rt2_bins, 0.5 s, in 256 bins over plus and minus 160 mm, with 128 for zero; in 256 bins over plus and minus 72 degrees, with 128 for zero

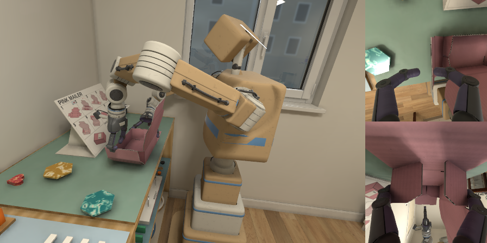R 451 -94 56, 3 83 -55, -100 3 0, 126, tips 0 -75 144, 0 87 138. L 459 213 150, 9 -16 -98, -5 -99 15, 25, tips 0 22 130, 0 -19 130. Base. Camera 181 823 530, 5 -93 -37, -99 -9 8

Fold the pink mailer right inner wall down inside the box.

0 128 128 128 128 128 128 0 128 128 128 128 128 128 127 144 125 125 129 128 197 128 128 128 128 128 128 128 128 128
